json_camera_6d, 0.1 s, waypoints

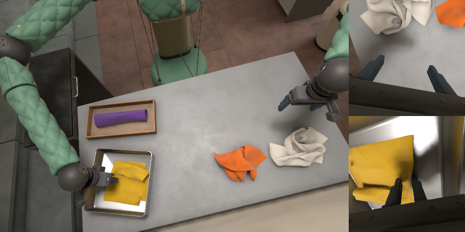R -258 265 791, 30 34 89, -95 4 31, 22. L 433 -30 674, 10 35 93, -99 0 11, 96. Base. Camera 830, -10 -35 -93
{"right": {"position": [-0.258, 0.265, 0.791], "rotation": [-0.073, 0.938, -0.339, -0.950, 0.038, 0.309], "gripper": 0.022}, "left": {"position": [0.433, -0.030, 0.674], "rotation": [-0.039, 0.938, -0.345, -0.994, -0.001, 0.110], "gripper": 0.096}, "base": [0.000, 0.000, 0.000]}

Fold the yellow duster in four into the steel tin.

{"right": {"position": [-0.260, 0.264, 0.788], "rotation": [-0.073, 0.938, -0.340, -0.950, 0.038, 0.309], "gripper": 0.026}, "left": {"position": [0.433, -0.030, 0.674], "rotation": [-0.039, 0.938, -0.345, -0.994, -0.002, 0.108], "gripper": 0.096}, "base": [0.000, 0.000, -0.001]}
